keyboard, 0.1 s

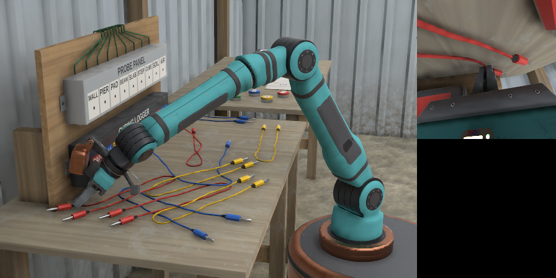R -346 622 1446, -70 72 -2, 3 0 -100, 4. Camera 637, 0 30 95, 100 1 0

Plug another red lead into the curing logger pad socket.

> d2 r4 s1 x3
